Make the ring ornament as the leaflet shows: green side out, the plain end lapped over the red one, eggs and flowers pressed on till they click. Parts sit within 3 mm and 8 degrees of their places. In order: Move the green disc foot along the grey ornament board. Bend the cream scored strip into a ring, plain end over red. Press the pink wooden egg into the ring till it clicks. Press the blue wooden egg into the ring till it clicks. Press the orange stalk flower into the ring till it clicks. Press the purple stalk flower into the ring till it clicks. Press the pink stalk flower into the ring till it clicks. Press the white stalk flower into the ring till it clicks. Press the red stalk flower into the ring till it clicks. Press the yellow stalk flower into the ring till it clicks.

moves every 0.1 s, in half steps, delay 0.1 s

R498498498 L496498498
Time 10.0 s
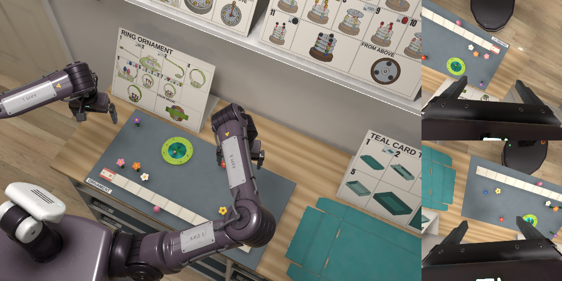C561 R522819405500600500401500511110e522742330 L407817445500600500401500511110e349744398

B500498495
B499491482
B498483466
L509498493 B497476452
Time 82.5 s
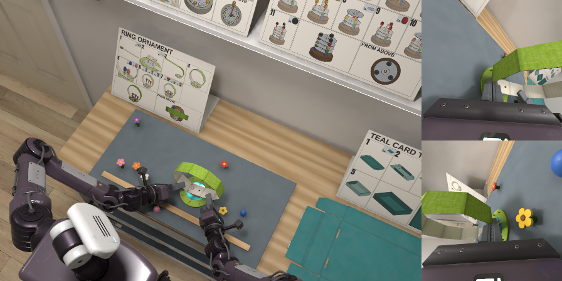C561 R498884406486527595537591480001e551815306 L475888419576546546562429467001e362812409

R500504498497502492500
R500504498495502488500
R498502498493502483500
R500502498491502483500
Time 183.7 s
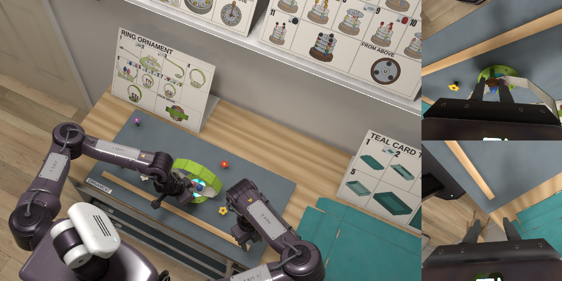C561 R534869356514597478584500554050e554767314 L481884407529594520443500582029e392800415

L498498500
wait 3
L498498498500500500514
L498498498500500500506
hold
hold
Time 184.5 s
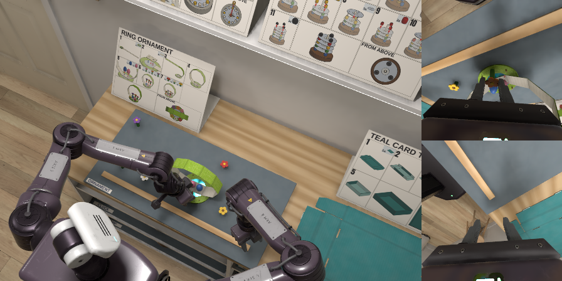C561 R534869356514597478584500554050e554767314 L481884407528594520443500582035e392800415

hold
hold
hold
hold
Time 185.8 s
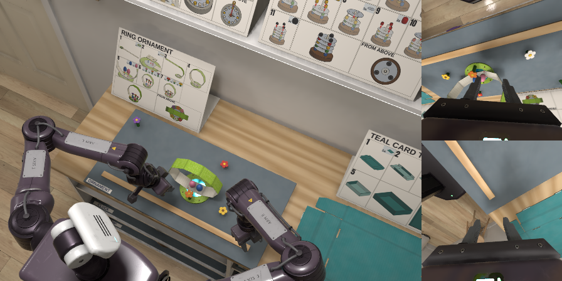C561 R534869356514597478584500554050e554767314 L458867413528591529431498573048e373792416

L393484587511470493500e385488458
L405490597511470493500e401492453
L418498608513468493500e427498459
L431504617513468493500e452500470
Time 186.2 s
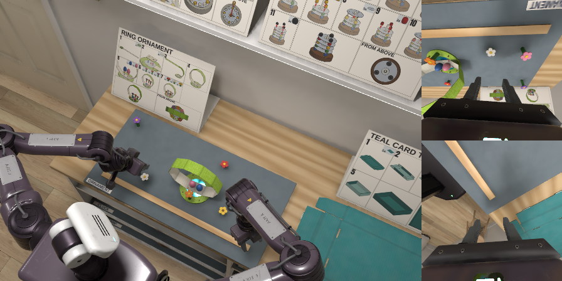C561 R534869356514597478584500554050e554767314 L436864433525587542416498555048e347789408

L445512624513470493500e477500484
L459518629513470493500
L473522630511472493500
L485528621511476493500
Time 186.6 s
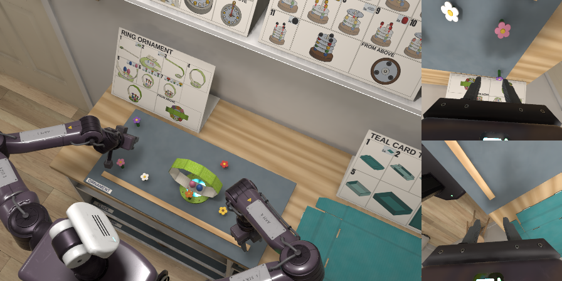C561 R534868356514597478584500554050e554767314 L424868461518582555406499533048e340789403

L498532590506484496500
L504532552504492498500
L507518521
hold
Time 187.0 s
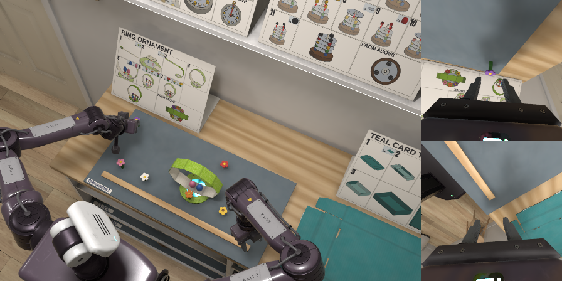C561 R534869356514597478584500554050e554767314 L423875479514579560403500523048e347793407

hold
hold
hold
hold
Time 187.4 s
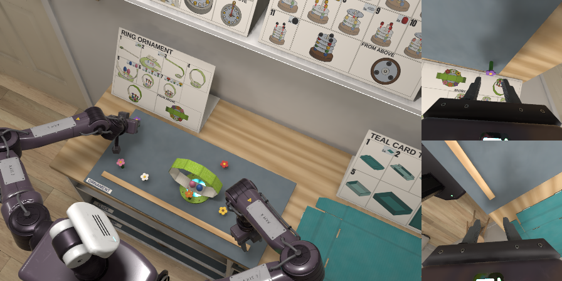C561 R534868356514597478584500554050e554767314 L424875479514579560403500523048e347794407

hold
hold
L502498496
hold
hold
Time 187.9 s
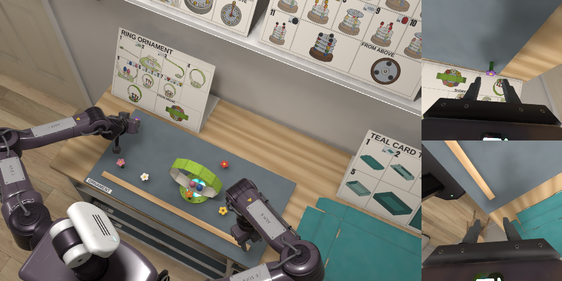C561 R534869356514597478584500554050e554767314 L424875479514579560403500523048e347794407

L500502500500502500500
L505516510500506500500
L511532521500510500494
L510534525500508500500
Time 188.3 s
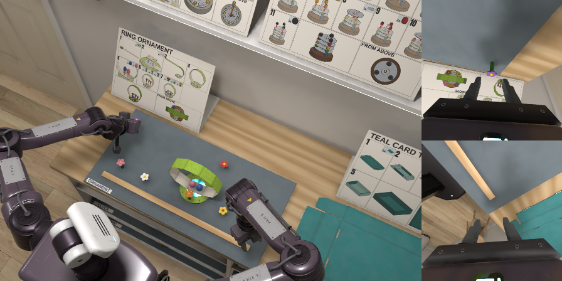C561 R534869356514597478584500554050e554767314 L424876480516579560403500525048e348794408

L506530523500504500500
L507526519500502500504e529508512
L505522516
L503510508
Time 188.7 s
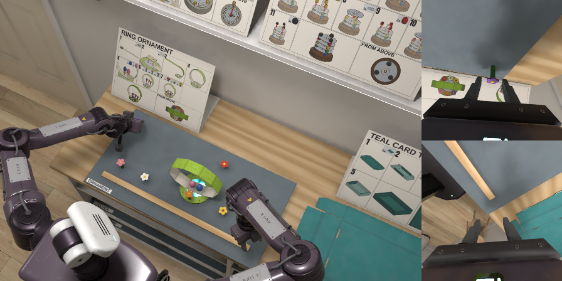C561 R534869356514597478584500554050e554767314 L426884486518579559404500529042e353797410

hold
hold
hold
hold
L500498500500500500460
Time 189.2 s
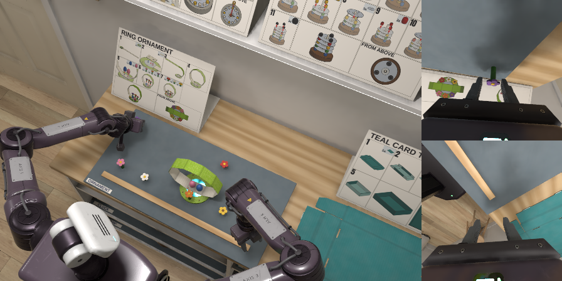C561 R534869356514597478584500554050e554767314 L427886487518579559404500529042e355798410

L500498500500500500460
L500498498500500498460
hold
L498498496500500500470
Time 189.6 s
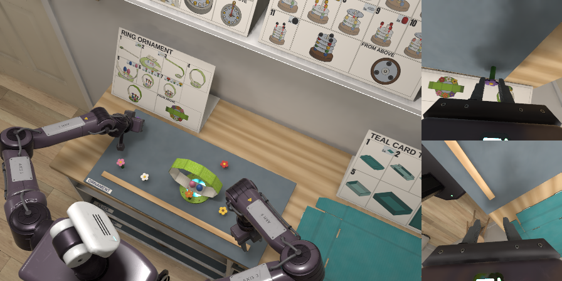C561 R534869356514597478584500554050e554767314 L427886487518579559404501529029e355798410

hold
L500496498
L500482498
L500464498
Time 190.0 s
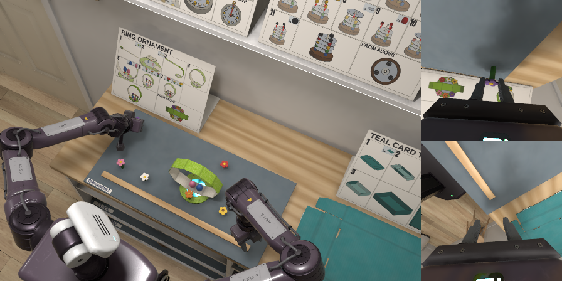C561 R534869356514597478584500554050e554767314 L427885487518579558404500529029e354798410

L497442492
L492432475500502500500
L483440437500512500500
L476456394500522500500e425474456
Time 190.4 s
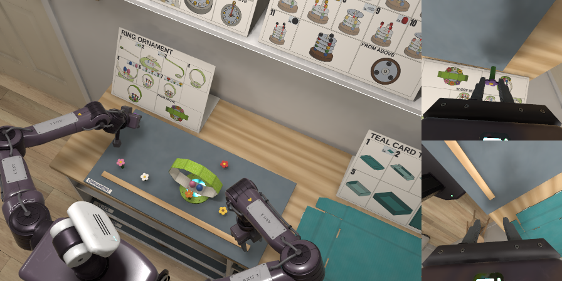C561 R534869356514597478584500554050e554767314 L426873483520579558405501531029e350794409

L477464372500528500500e420474446
L484470362500532500500e424478440
L498474359500534500500
L514478357500536500500
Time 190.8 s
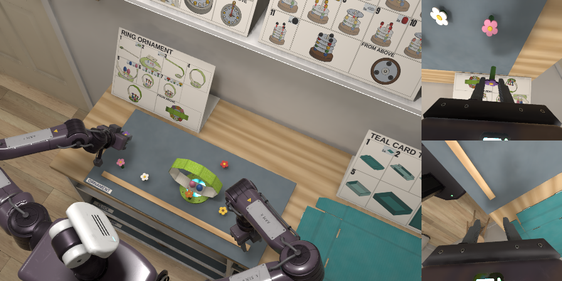C561 R534869356514597478584500554050e554767314 L421865455532579553414500551029e332788396

L536482362500540500500
L556488366498544500500
L579494377498544500500
L598502393500542500500
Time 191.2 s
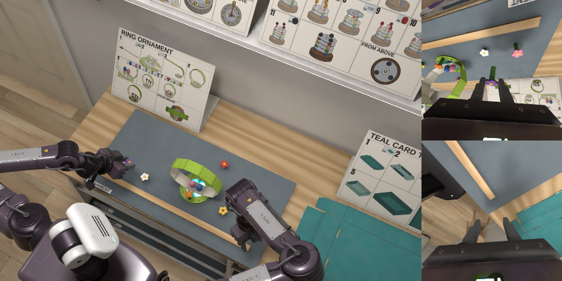C561 R534868356514597478584500554050e554768314 L431862426546579541433500574029e325787388

L617508412500540500500e582522582
L627512431500538500500e612524588
L632516449500536500500e622524581
L633520459500532500500e630528565
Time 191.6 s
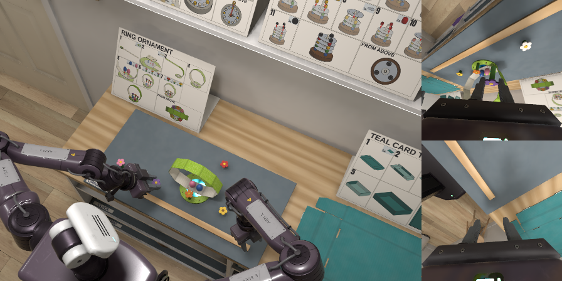C561 R534869356514597478584500554050e554767314 L457864408556579526458500591029e342791404

L631522469500530500500e631528548
L620526481500526500500e618526531
L583534494500516498500e579522514
L546542505
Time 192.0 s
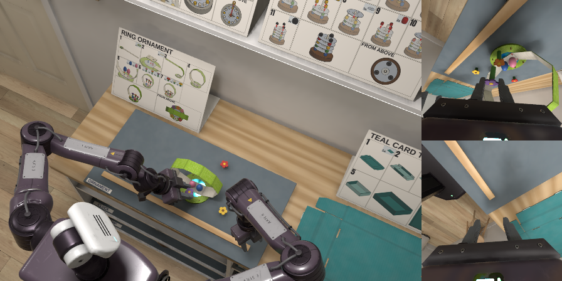C561 R534869356514597478584500554050e554767314 L485870403560579513478500598029e370797415

L521546510
L509544511
L503528508
hold
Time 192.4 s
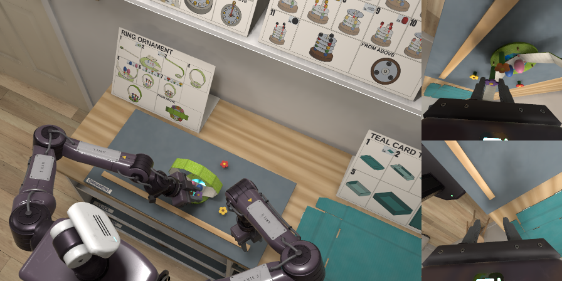C561 R534869356514597478584500554050e554767314 L490880405560579513479500598029e377803415

hold
hold
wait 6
L498498500
L496498502
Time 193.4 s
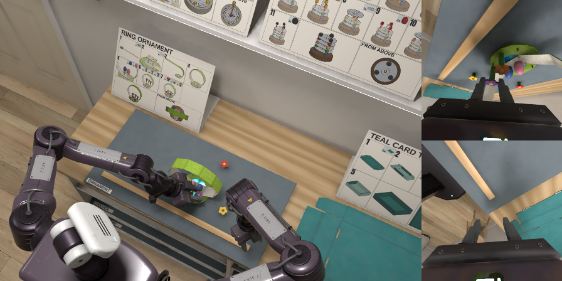C561 R534869356514597478584500554050e554767314 L490880405560579513479500598029e377803415

hold
hold
hold
L498502496
L496506496
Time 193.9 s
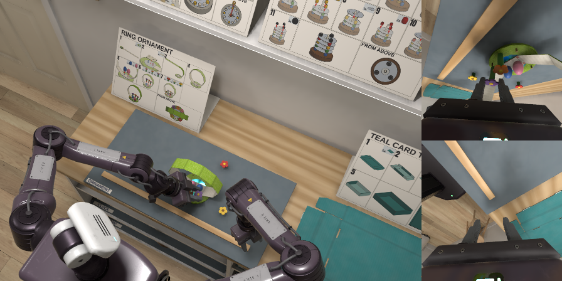C561 R534869356514597478584500554050e554767314 L489880405560579513479500598029e377803415

L496506496
L496504498
L498504498
L502502500
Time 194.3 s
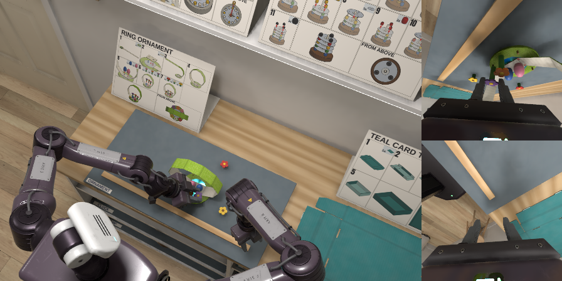C561 R534869356514597478584500554050e554767314 L489882405560579513479500598029e376804415

L502502500
L500506500
L498508500
L496512500
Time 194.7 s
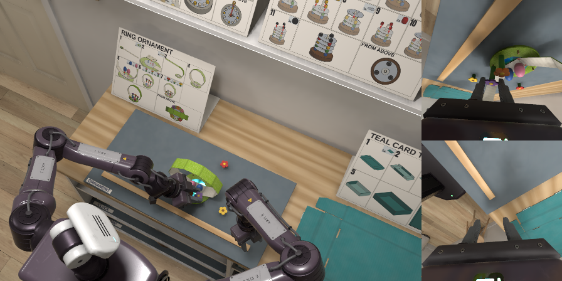C561 R534869356514597478584500554050e554767314 L490882405561578513479500598029e377804414

L496516498
L496498498
L496498498
hold
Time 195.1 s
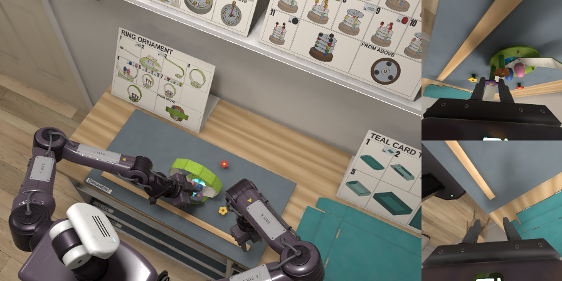C561 R534869356514597478584500554050e554767314 L489882405561578513479499598029e376804414

hold
hold
hold
L496494500
